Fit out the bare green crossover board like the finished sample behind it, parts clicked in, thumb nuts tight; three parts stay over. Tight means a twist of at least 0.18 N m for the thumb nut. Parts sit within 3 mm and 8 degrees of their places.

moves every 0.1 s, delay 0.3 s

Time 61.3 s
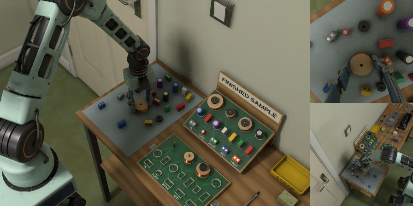C551 R482777475500600499589501546055e442635445

R503470496500496500500
R506465491500491500500
R513472480500481500500
R520485469500471501500
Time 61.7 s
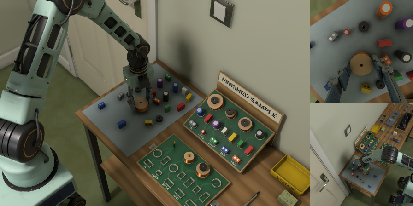C551 R482773475500600499589501546055e440632444

R526494462500464501500
R528497458500460500500
R528499457500459500500
R529499457500459500500
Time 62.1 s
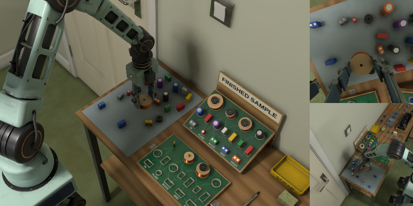C551 R487762467500600500572500569055e443624434

R528499458499459500500
R528499458500459500500
R525499462500463500500
R522500467500468500500
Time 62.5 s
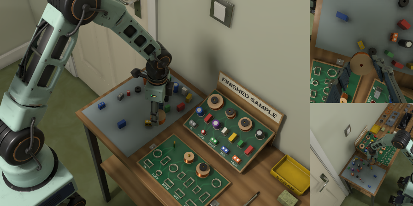C551 R499762448499600500519500598055e455621420

R514501479500479499500
R507501489500489499500
R502500496499496500500
hold
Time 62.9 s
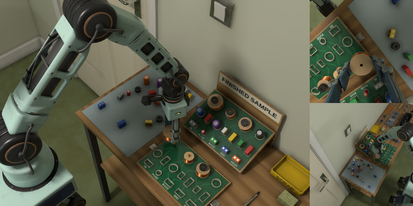C551 R510762431499600500464499593055e465621406

hold
hold
R500500500
R500502500
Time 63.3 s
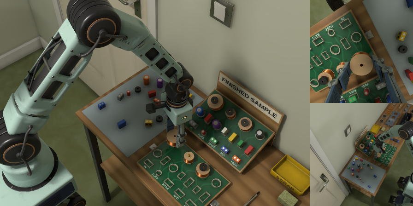C551 R512762428499600500455500589055e466621404

R500503500
R499504500
R499504500
R500505500
R500505500501499500500
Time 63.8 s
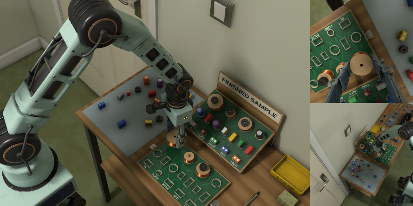C551 R512763428499600500455500589055e467622405

R500505500
R500504499500500500500
R500504500
R500505500
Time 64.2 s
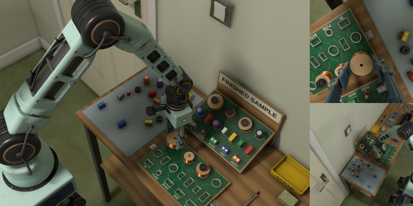C551 R512766429499600500454499589055e468623405

R500505500
R500504500
R500504500
R500505500
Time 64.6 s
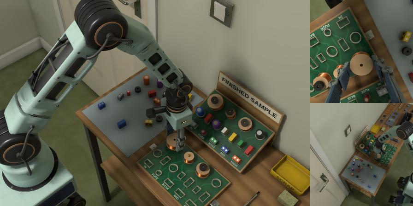C551 R512768428499600500454500589055e470625406

R500505500
R500504500
R500504500
R500505500
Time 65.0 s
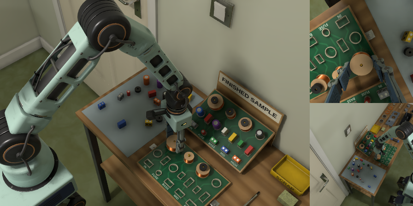C551 R512771428499600500454499589055e471626406

R500504500
hold
hold
R500499500
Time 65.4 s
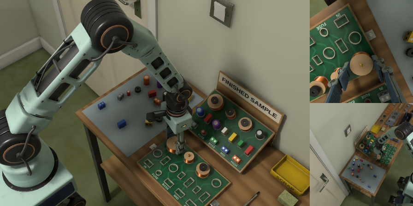C551 R512773428499600500454499589055e472628407

hold
hold
hold
R500500500500500500510
R500500500500500500506
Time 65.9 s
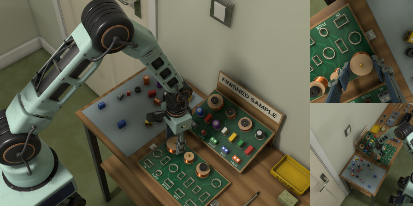C551 R512773428499600500454500589055e472628407

hold
hold
R500498500
R500491500
R499483500
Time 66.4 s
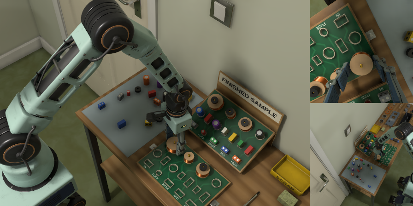C551 R512773428499600500454500589061e472628407

R498478501500499500500
R497478507500495500500
R492487520500486500500
R487496534500477500479
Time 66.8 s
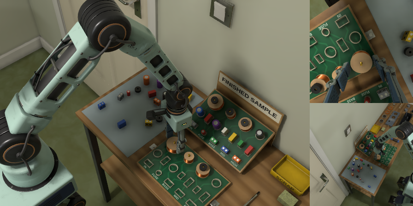C551 R512770428499600500454500589061e470625406

R482500545500469500500
R479501551500464500500
R480503549500465500500
R483506542500471500500
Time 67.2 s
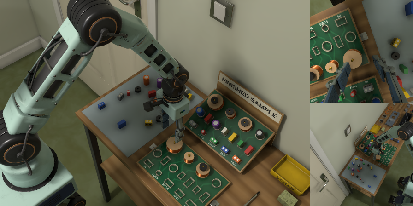C551 R509764437499600500438499578061e466622407

R489508527500482500500
R494509513500491500500
R499505504501497500500
hold
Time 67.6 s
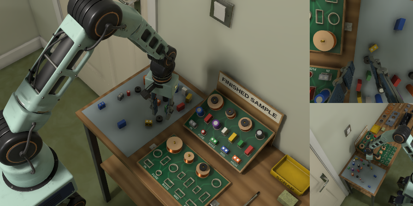C551 R501765457499600500408499539040e466626416

hold
hold
R500507500
R500515500
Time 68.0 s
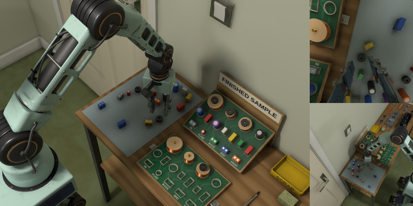C551 R499767461499600500405499531040e466628418

R500521500
R500521499
R500517499
R500512500500500500460
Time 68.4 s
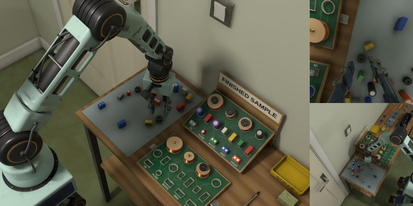C551 R499770461499600500405499531040e468630419

R500506500
R500502500
hold
hold
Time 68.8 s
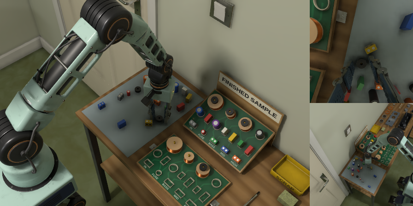C551 R499778460499600500405499531039e470635421

hold
R500498500
R500490500
R500480499500498500500
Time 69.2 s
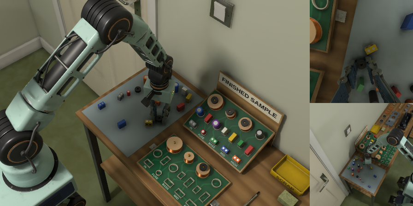C551 R499778460499600500405499531024e470635422

R502471496500493500500
R505468491500486500500
R508476485500475500500
R511487480500466500500
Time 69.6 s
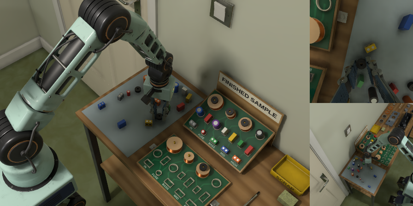C551 R499774460499600500405499530024e469632420

R514495477499461501500
R514499475499458500500
R514501475500457500500
R514500475500457500500
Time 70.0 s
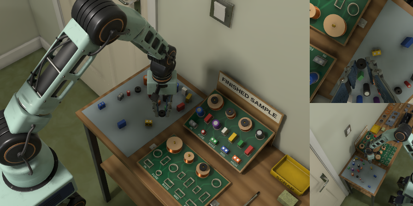C551 R502764454500600500400500495024e469625409

R514500475500457500500
R513501475500458500500
R513500475500458500500
R514500475500457500500
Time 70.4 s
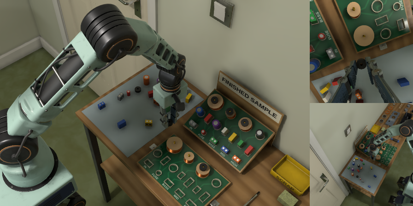C551 R509763443499600500424499436024e475626397

R514500476500457500500
R514500476500457500500
R514500474500457500500
R514501475500459500500
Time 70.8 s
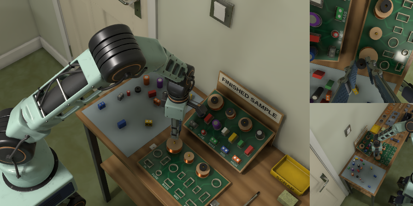C551 R514763432499600500478500402024e479629384

R513501477500461500500
R510502481500467500500
R507504488500478500500
R503505494500489500500
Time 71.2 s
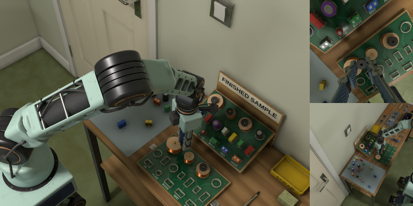C551 R520763422499600500541500409024e482633370

R501503498499495500500
hold
hold
hold
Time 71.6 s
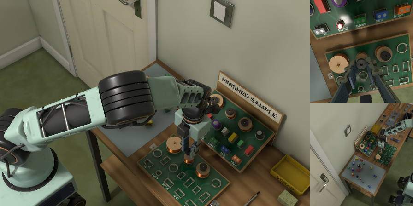C551 R523765416499600500570501429024e484636363

R501502500
R501504501
R500505501e503504497
R499505500
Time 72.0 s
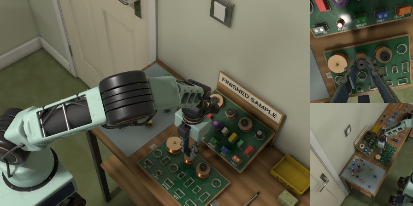C551 R523765416499600500571500430024e484636364

R500506499
R500506500
hold
R500500500
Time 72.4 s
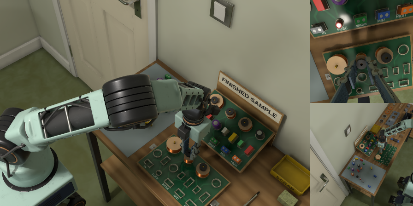C551 R523767416499600500571500430024e485638363

hold
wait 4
R500500500501514500500
R500500500501531500500
R500500500500545500500
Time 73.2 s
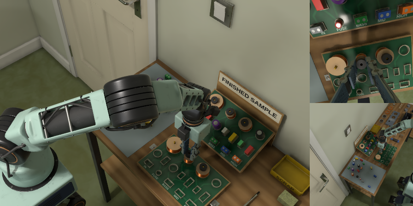C551 R523768416499600499571500430024e485638364

R500500500500553500500
R500500500500557500500
R500500500500558500500
R500500500500557500500
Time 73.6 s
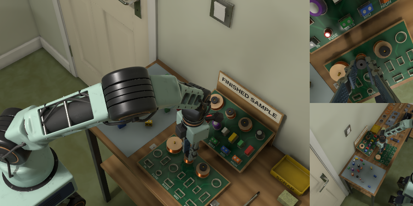C551 R524768416499600500537500407024e484636367

R500500500499557500500
R500500500499559500500
R500500500499559499500
R500500500499557500500
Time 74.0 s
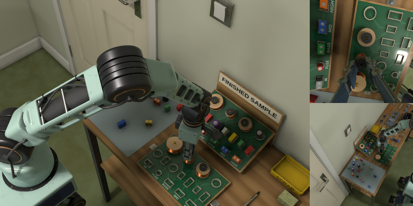C551 R523768416499600501453500412024e482631376

R500500500499558500500
R500500500500559500500
R500500500500559500500
R500500500499559500500
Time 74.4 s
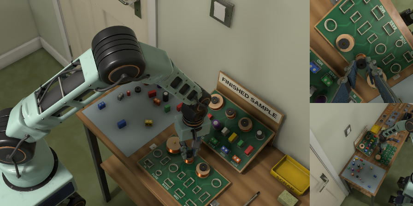C551 R523768415499600500402499480024e479628386

R500500500499558500500
R500500500500558500500
R500500500500558499500
R500500500499557499500
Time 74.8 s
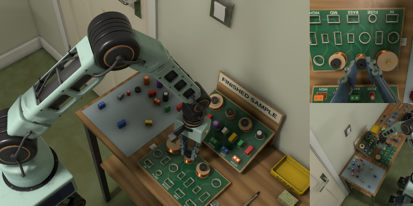C551 R523768415499600500423499564024e476627395

R500500500500558500500
R500500500500558500500
R500500501499558500500
R500500501499557500500
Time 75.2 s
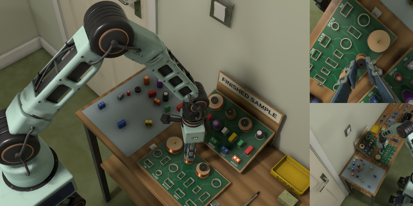C551 R523768415500600500501500600024e473627404

R500500501500558500500
R500500500500559500500
R500500501500559500500
R500500501499558500500
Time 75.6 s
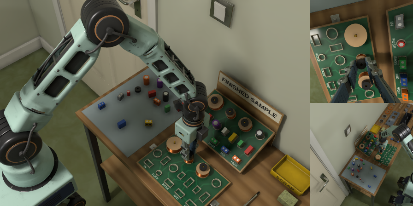C551 R523768415499600500578501563023e470628413

R500500501499557500500
R500500501500548500500
R500500501500537500510
R500500501500521500509
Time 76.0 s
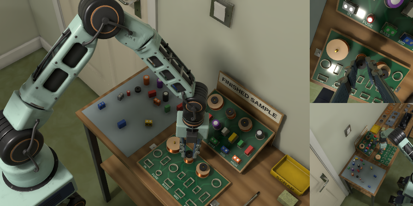C551 R524768415499600500598501479023e467632422

hold
hold
hold
hold
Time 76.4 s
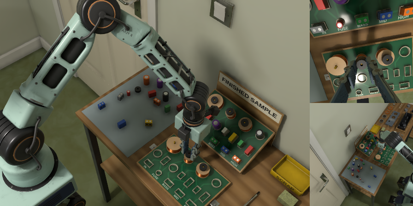C551 R524768416499600500571501430030e465634428

R500500499500486500500
R500500499500469500500
R500500499500456500500
R500499500500447500500
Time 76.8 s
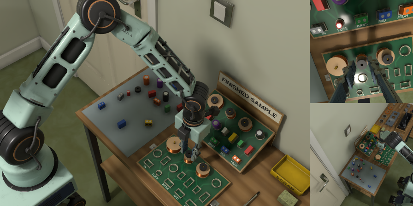C551 R524768416499600500573501432033e465634428

R500499500500442500500
R500500500501441500500
R500500500500442500500
R500499500500441500500
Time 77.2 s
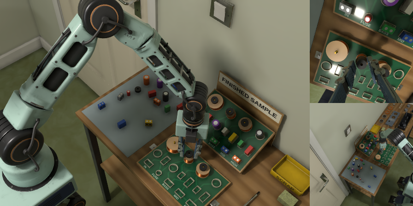C551 R524768415499600500600501496033e467631422

R500500500500441500500
R500500499500442500500
R500500500500442500500
R500500500500442500500
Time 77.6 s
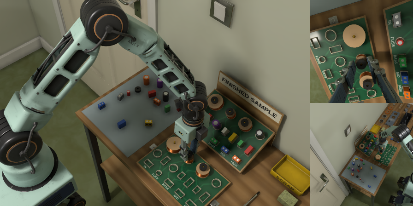C551 R523768416499600500566501575033e470628413

R500500500500443501500
R500500500500442501500
R500500500500441500500e509500475
R500500500500442500500
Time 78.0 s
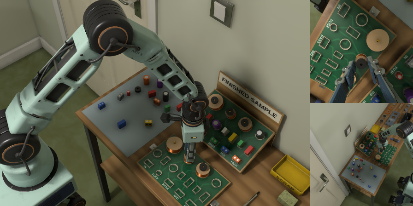C551 R523768415500600500485500599033e473627404

R500500499500443500500
R500500500500442500500
R500500500500442501500
R500500500500441501500
